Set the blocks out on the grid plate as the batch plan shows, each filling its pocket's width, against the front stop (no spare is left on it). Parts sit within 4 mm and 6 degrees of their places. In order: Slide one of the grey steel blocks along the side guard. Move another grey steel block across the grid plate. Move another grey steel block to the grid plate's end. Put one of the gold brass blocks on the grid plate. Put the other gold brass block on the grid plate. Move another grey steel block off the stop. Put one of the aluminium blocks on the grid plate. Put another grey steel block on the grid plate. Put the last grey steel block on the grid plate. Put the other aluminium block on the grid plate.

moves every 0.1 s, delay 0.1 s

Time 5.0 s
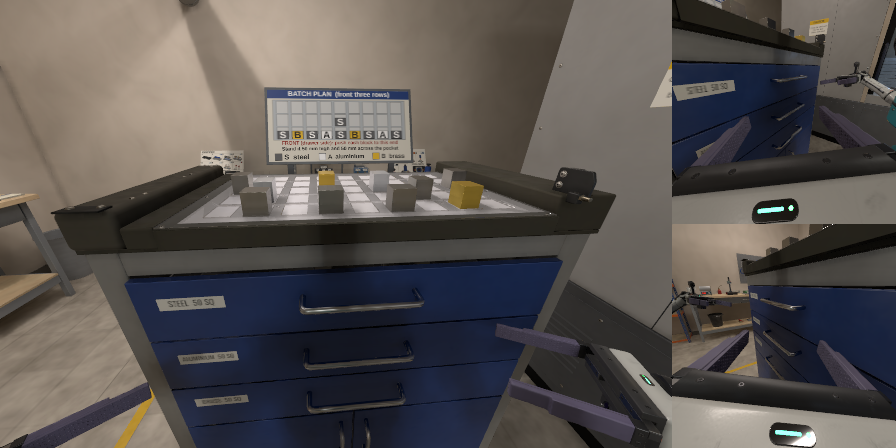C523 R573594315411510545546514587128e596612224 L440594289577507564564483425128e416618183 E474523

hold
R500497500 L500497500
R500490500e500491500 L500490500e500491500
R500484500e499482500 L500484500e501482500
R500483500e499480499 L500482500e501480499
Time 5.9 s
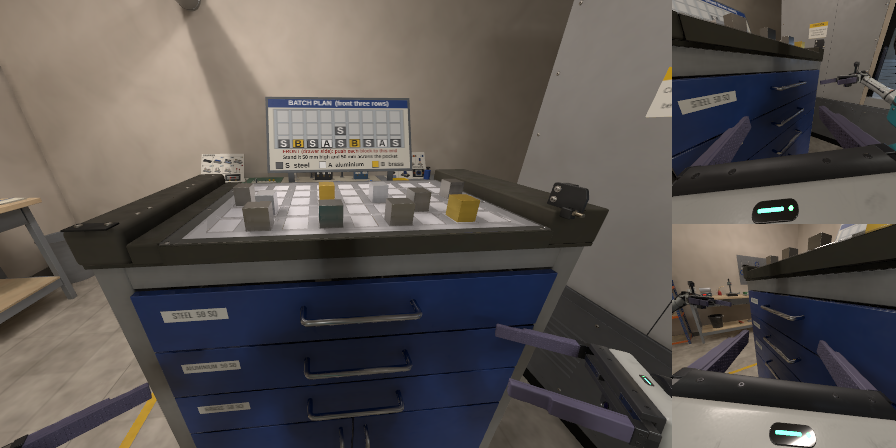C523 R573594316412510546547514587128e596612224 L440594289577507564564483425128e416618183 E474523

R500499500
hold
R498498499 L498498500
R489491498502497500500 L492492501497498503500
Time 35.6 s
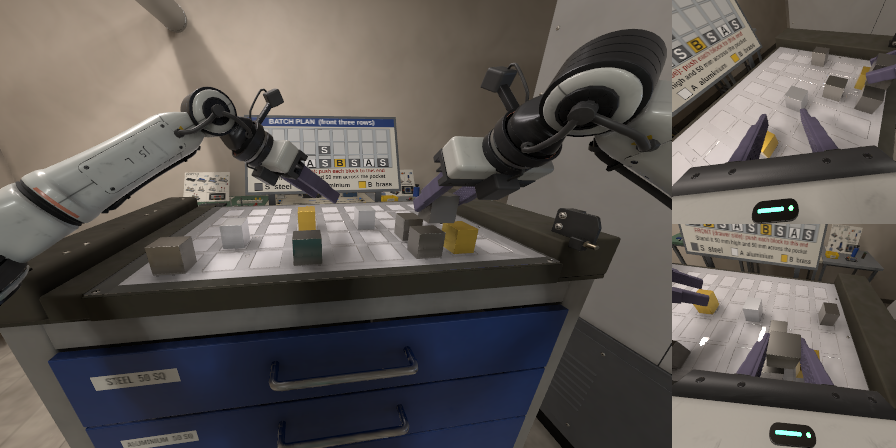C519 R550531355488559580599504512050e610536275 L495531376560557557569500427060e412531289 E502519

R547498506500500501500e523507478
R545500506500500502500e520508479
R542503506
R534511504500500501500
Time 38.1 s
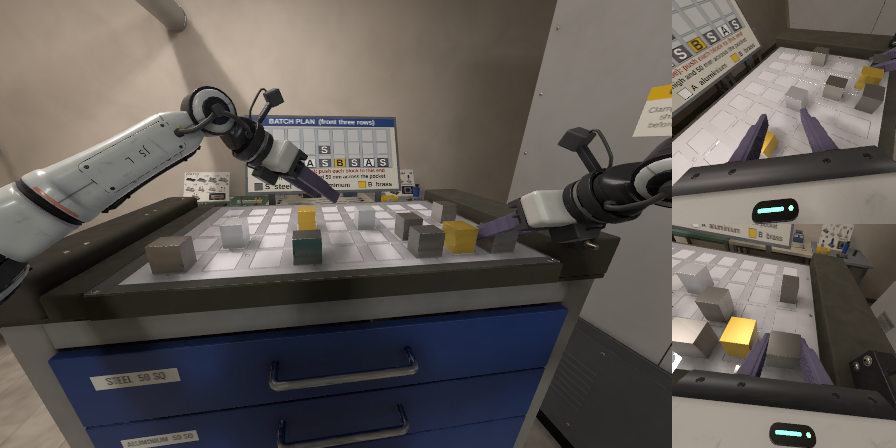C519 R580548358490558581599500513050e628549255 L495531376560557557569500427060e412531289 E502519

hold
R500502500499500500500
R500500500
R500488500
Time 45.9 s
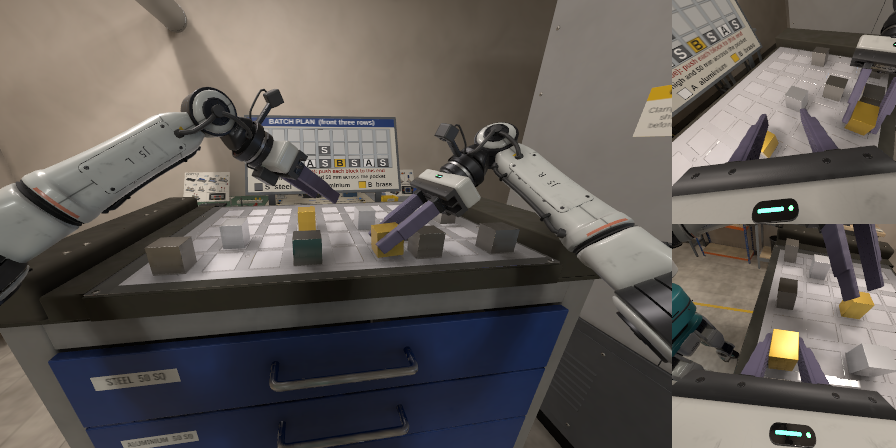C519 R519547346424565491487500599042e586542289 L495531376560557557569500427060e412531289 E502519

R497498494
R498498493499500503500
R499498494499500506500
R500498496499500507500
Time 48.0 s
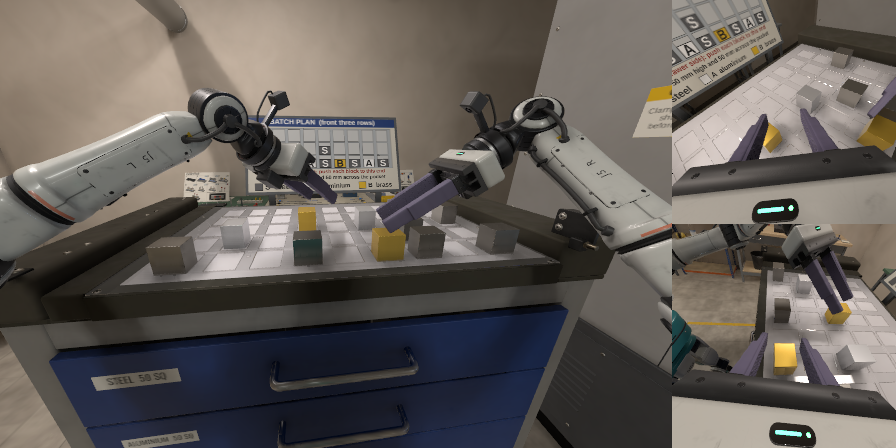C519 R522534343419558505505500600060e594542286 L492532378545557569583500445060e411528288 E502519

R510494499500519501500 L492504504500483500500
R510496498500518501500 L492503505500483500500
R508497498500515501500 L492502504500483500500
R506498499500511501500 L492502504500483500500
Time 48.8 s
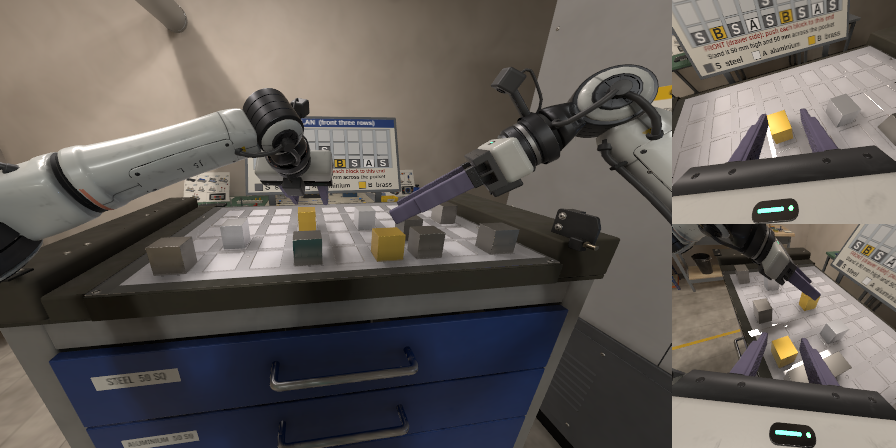C519 R527531342425557533540500591060e609545277 L485535381504556582600500495060e420521288 E502519

R500500500 L494503502500487500500
L495502502501490501500
hold
L499500500500498500500
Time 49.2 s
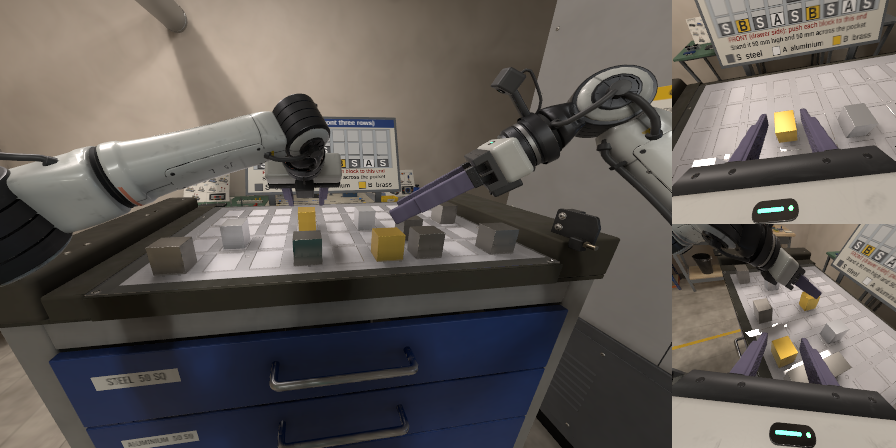C519 R527531342425557533540500592060e609545277 L482536382489556582599500513060e427519289 E502519

hold
hold
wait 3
R501501501
hold
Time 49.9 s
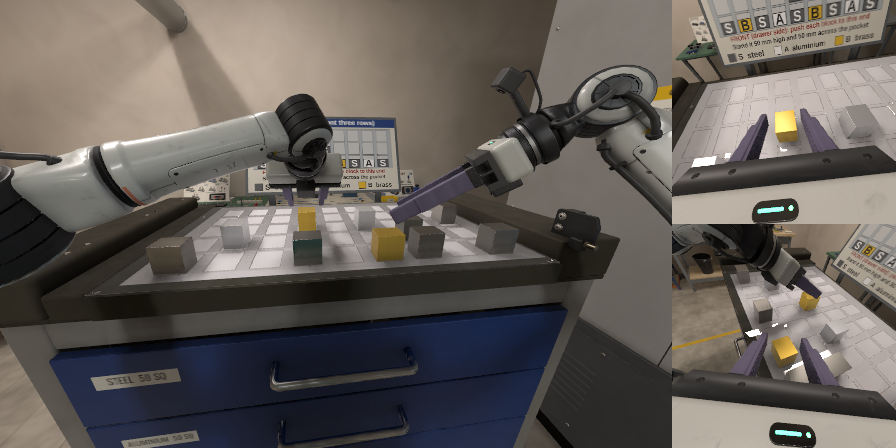C519 R527531342425557533540500592060e609545277 L482535382489556582599500514060e428519289 E502519

hold
hold
L499508505
L498517510500501500500
L498524514
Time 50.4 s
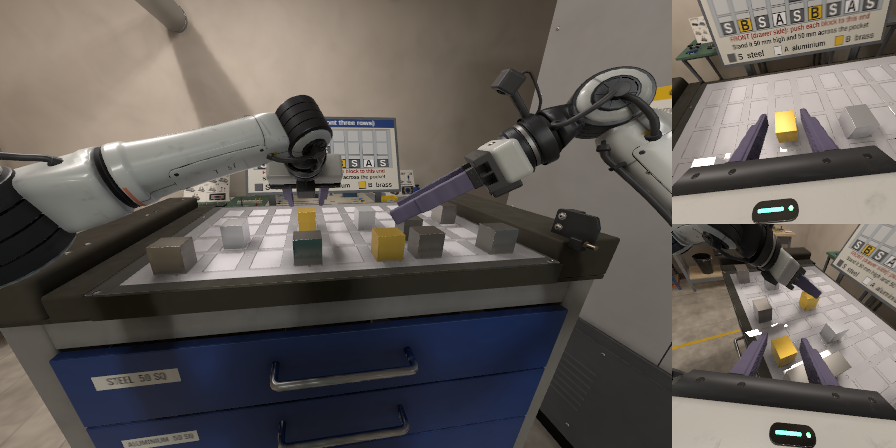C519 R527531343425557533540500592060e609545277 L482537383489556582599500514060e428519290 E502519

L498524514
L499519511
L500512507
L500506503
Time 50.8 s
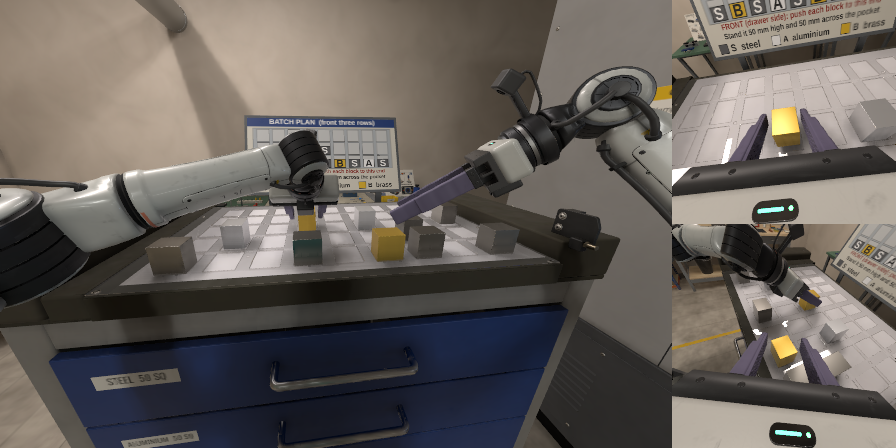C519 R527531343425557533540500592060e609545277 L481546388489556582599500513060e428525292 E502519

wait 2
L500500500500500500460
L500500500500500500460
L500500500500500500460
hold
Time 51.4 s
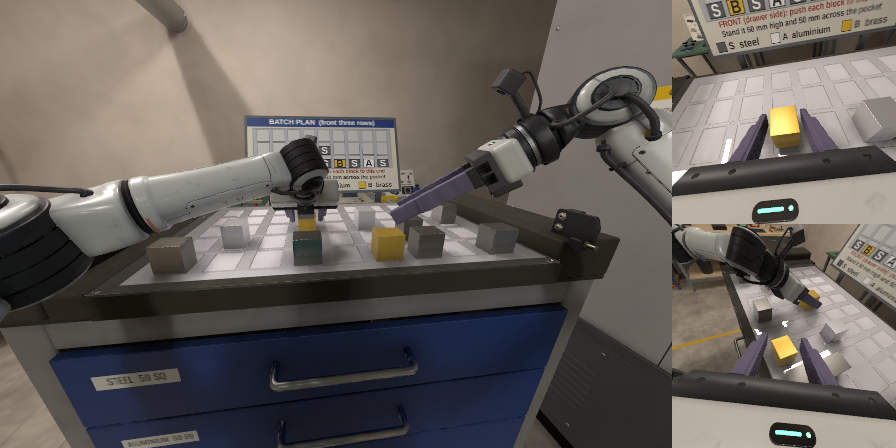C519 R527531343425557533540500592060e609545277 L481548389489556582599500513060e428525292 E502519

hold
L499500500500500500460
L500499500500500500490
L500496500500500500490
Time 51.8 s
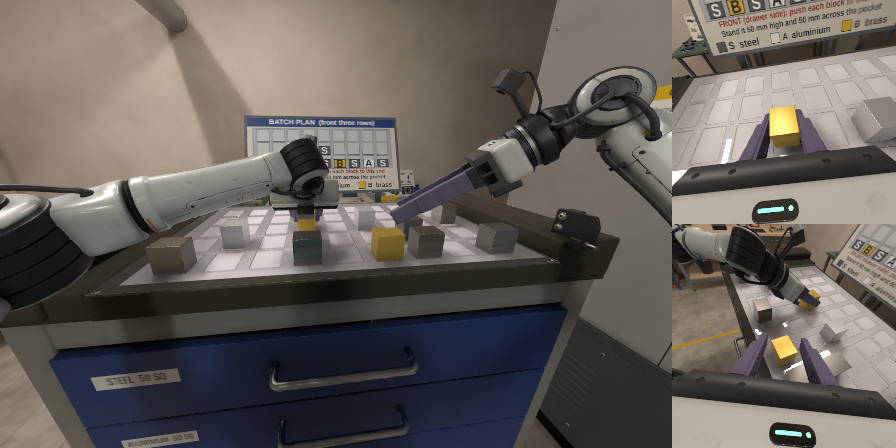C519 R527531343425557533540500592060e609545277 L481548389489556582599500513042e428525292 E502519

L500491500500500500490
L500484500
L500478499
L501482497
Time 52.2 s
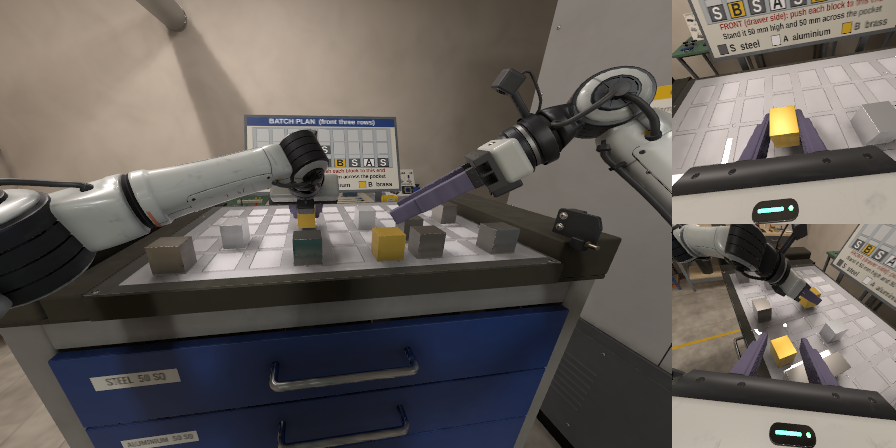C519 R527531343425557533540500592060e609545277 L481546389489557582599500513042e429524291 E502519

hold
hold
L500497500
hold
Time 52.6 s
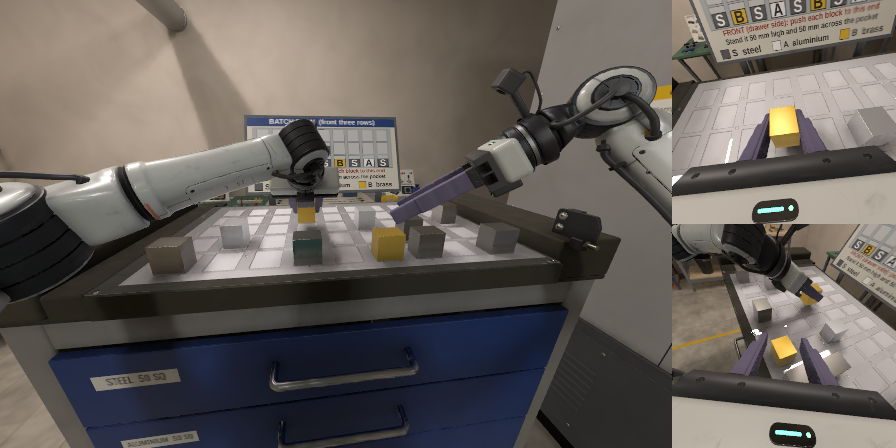C519 R527531343425557533540500592060e609545277 L481542389489556582599500513042e430523291 E502519

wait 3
L500497498
L500496497
hold
hold
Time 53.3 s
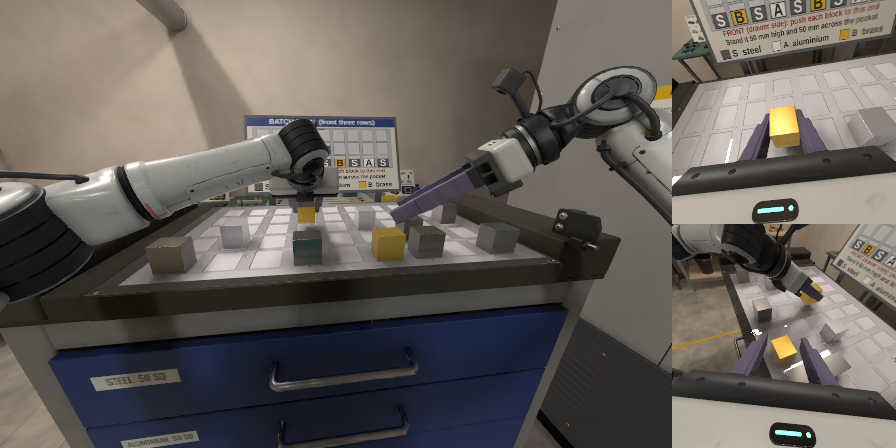C519 R527531343425557533540500592060e609545277 L481542389489556582599500513042e430523291 E502519

hold
L498488494500505500500
L496479489500510500500
L492475485500513500500
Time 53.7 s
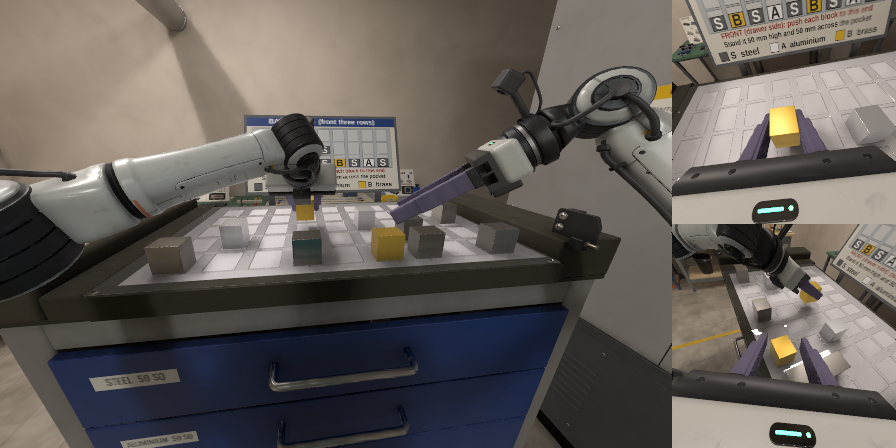C519 R527531342425557533540500592060e609545277 L481541388492556582600500510042e427522290 E502519

L491480482500516501500
L491485481499518501500
L491490480499518501500
L491493480499517501500
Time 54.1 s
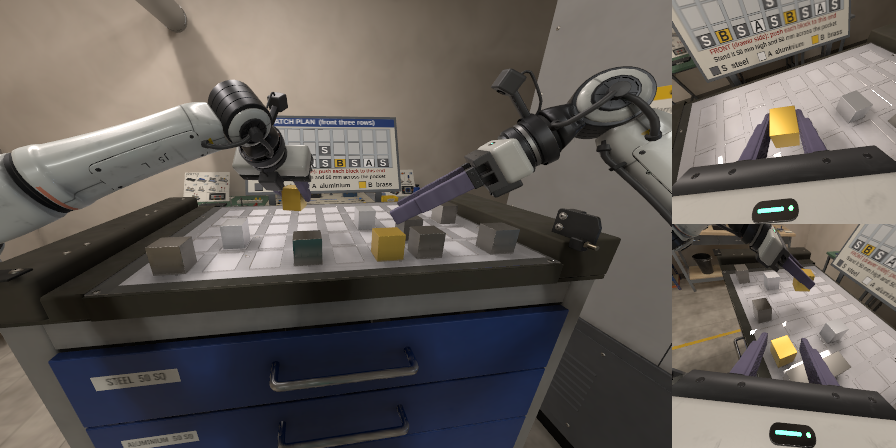C519 R527531343425557533540500592060e609545277 L477532380513557581599501483042e413522286 E502519

L491496480499517500500
L491497480499518500500
L491497479500518501500
L491497479500518501500
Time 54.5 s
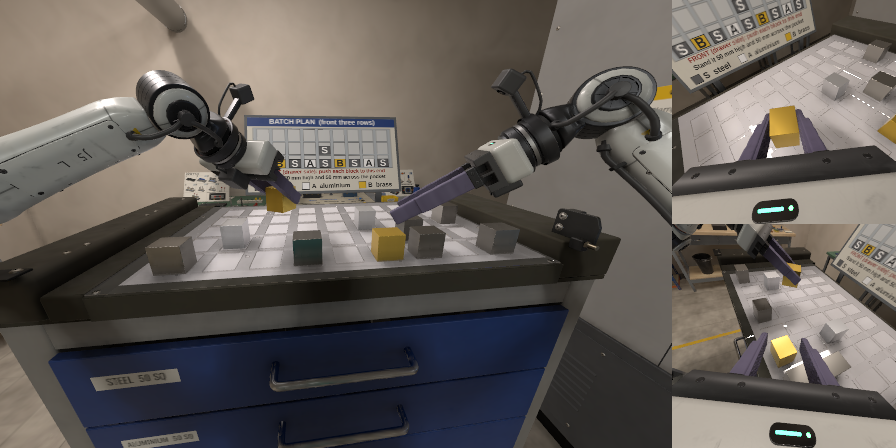C519 R527531343425557533540500592060e609545277 L473531372534559574590502457042e400526281 E502519

L492498479499518500500
L491498479499518500500
L490499478499518501500
L490498478499517501500
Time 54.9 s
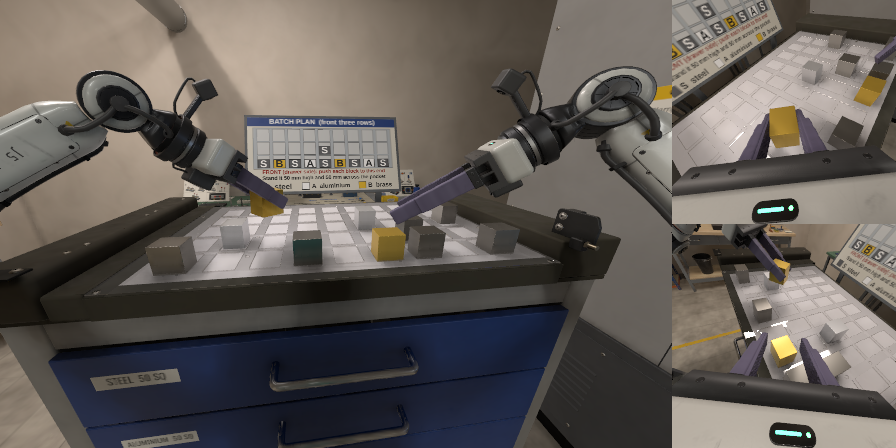C519 R527531343425557533540500592060e609545277 L468531363552560561575502434042e391532276 E502519

L490498478499517500500
L490498478499518500500
L490499478499518500500e495503496
L490499478499517500500
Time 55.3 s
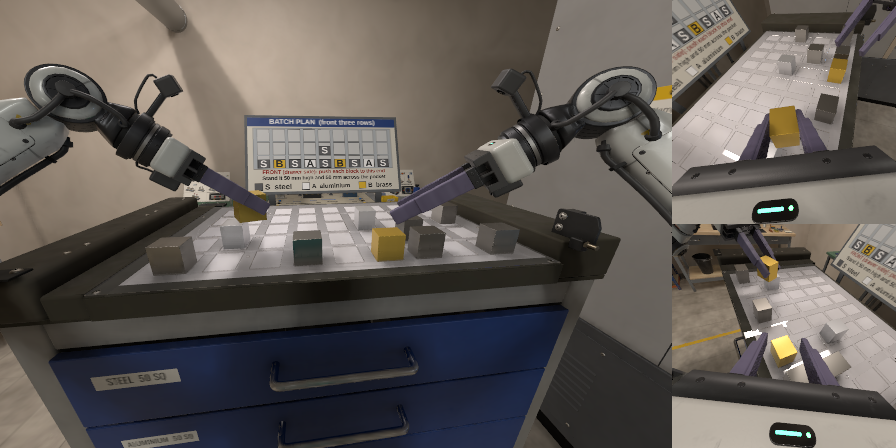C519 R527531343425557533540500592060e609545277 L464532354566561544555502416042e387535273 E502519

L491500479500517500500
L490502479500516501500
L490505480499515501500
L491510482499515500500
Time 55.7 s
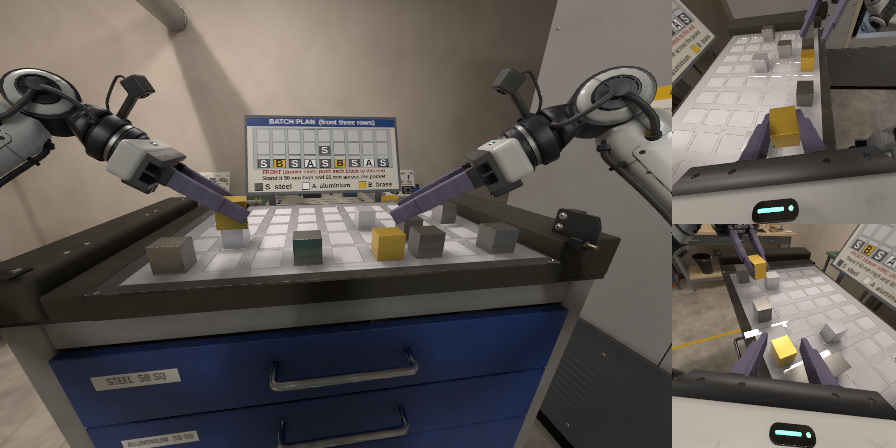C519 R527531343425557533540500592060e609545277 L460533346573562529535502406042e385537272 E502519

L492518483499514500500
L493523487499510501500
L495524491499506501500
L498519494500503500500
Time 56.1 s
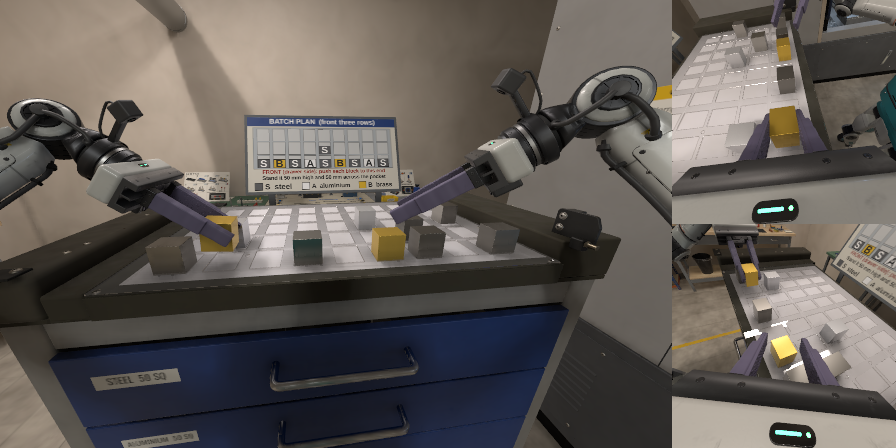C519 R527531343425557533540500592060e609545277 L456540339577562513516501401042e384541272 E502519

L499512497500501500500
L500505498
L501501498
L503498496
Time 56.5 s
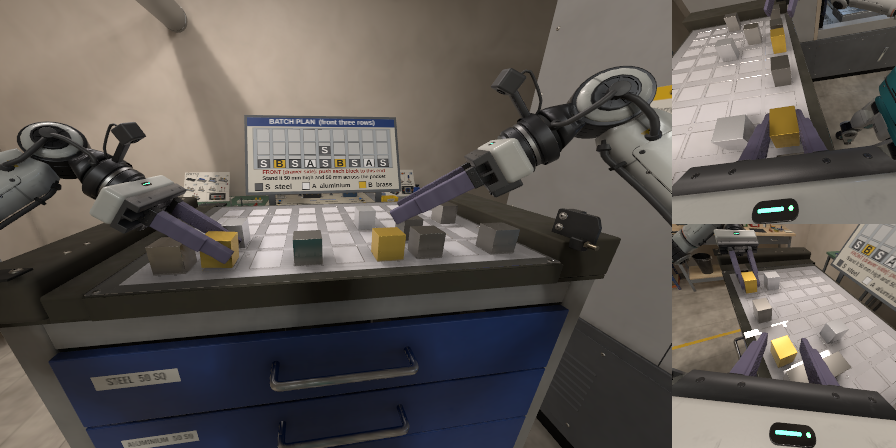C519 R527531343425557533540500592060e609545277 L456548338577563510513500401042e382545270 E502519

L505498494500500499500
L504498494500500495500
L500498495501500493500
L499498497501501495500
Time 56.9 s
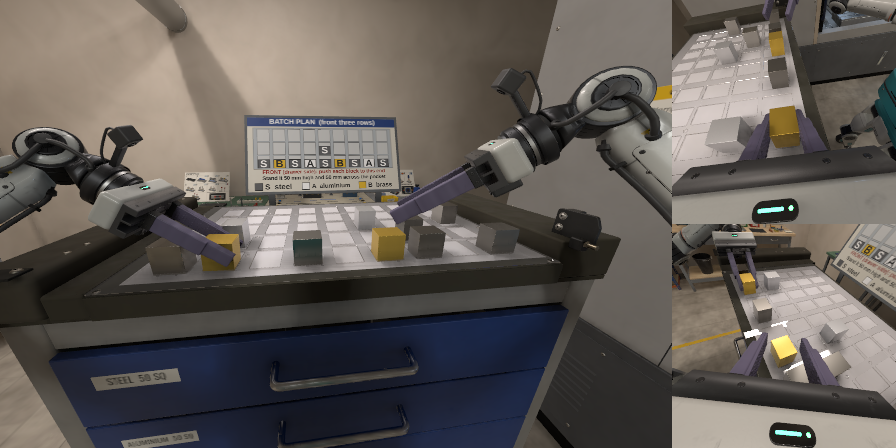C519 R527531343425557533540500592060e609545277 L457548336580559511514500401042e381546269 E502519

L499499497500501498500
L499499498
hold
hold
L500500498499500500518
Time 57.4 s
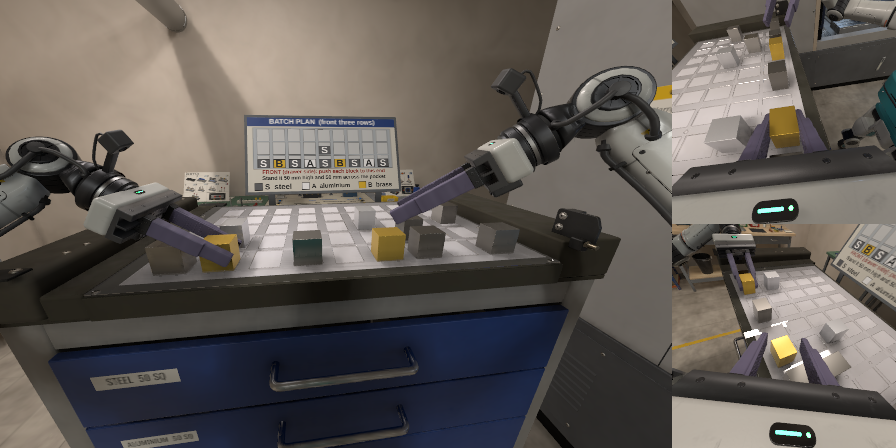C519 R527531343425557533540500592060e609545277 L457548336582556511513501401042e379548267 E502519

R500499499
hold
hold
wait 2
R496501500500502500500 L499495501
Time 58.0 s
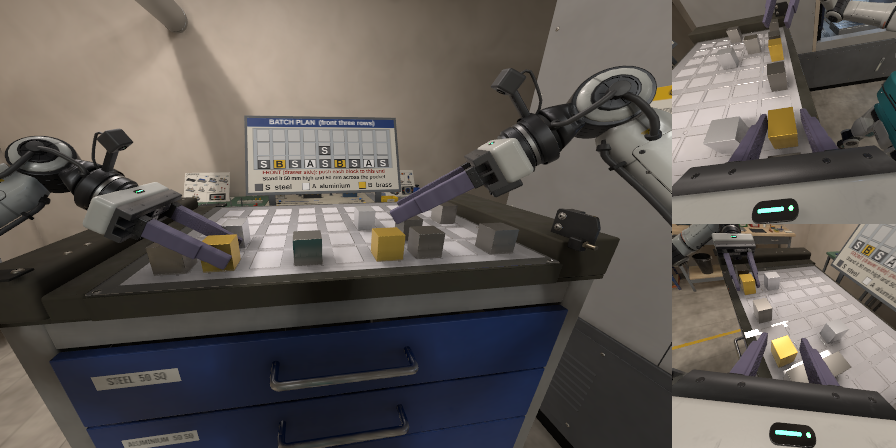C519 R527531343425557533540500592060e609545277 L457547335582556511513500401060e379548267 E502519

R489501500500507500500 L499480500
R483502499500513500500 L496470502500496501500
R478502499500516500500 L489468506500490501500
R475502499500518500503 L482474510500485500500
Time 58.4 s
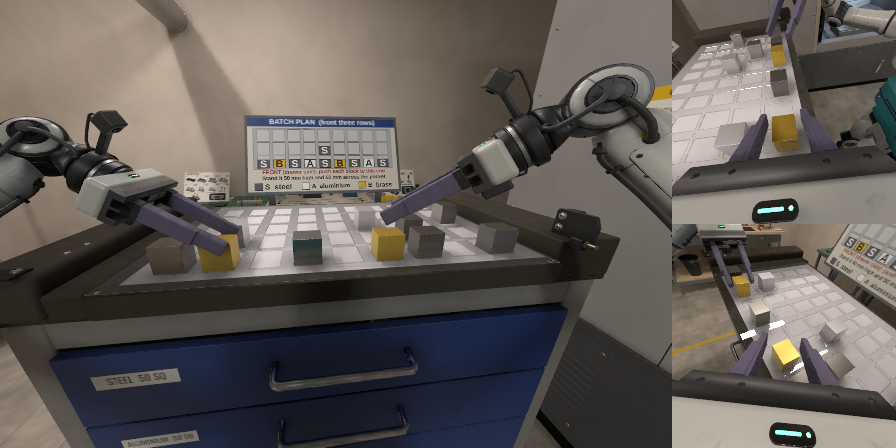C519 R523531342429558541550500587060e609545277 L456540336582556513515500401060e381545269 E502519

R473502498500519500500 L478485512500482500500
R474503498500519501504 L477493512500482500500e487494481
R475503498500519501500 L477495512500482500500e488496482
R476503498500519500505 L477497512500481501500
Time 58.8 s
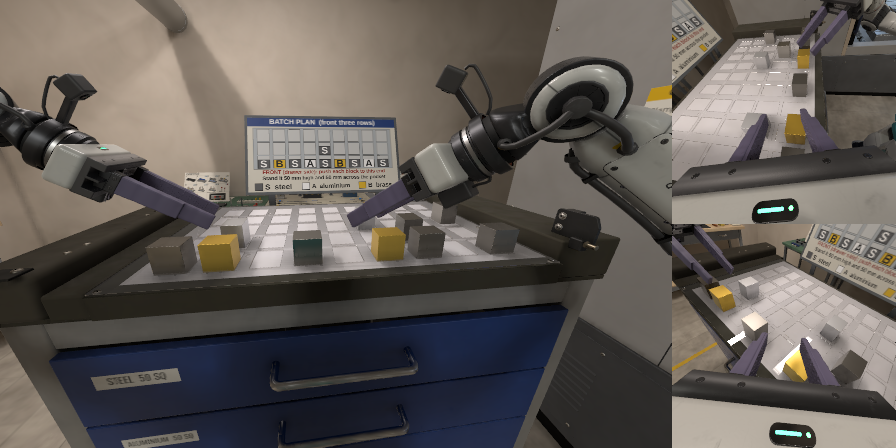C519 R512533342443557559572500569060e605540279 L447532341576557532539500408060e377541263 E502519

R476503498500518500500 L476498512500481501500
R476503498499518500500 L478498510500483500500
R476503497499519500500 L483498508500487500500
R476503497500519500500 L489499506500492500500
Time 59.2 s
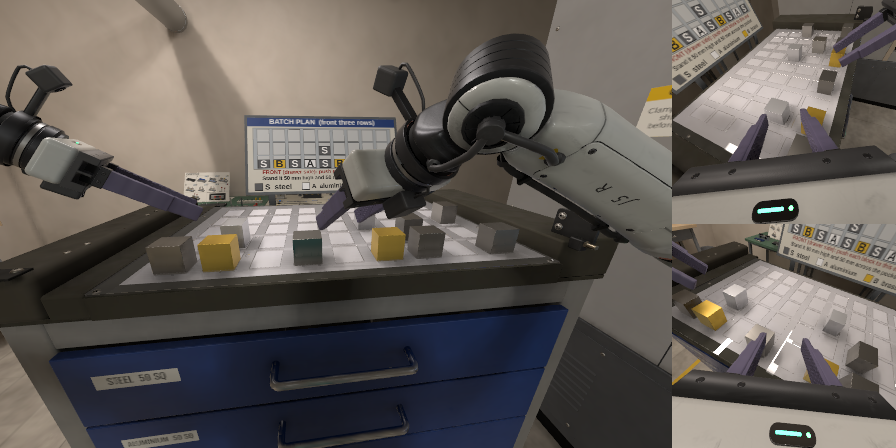C519 R501534341462558572589500546065e592531285 L437531346564557552563500423060e373540257 E502519

R477503497500519500500
R479502497500517500503 L499500500500499500500
R483502497500513500500
R490501498500508500500
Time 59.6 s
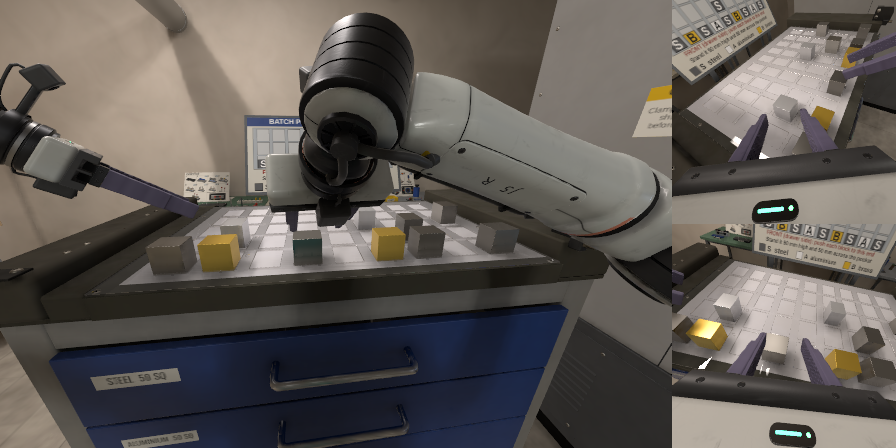C519 R491535340484558580598500520065e572522288 L434530347560557556569500428060e373540256 E502519

R496500499
hold
R500500500
hold
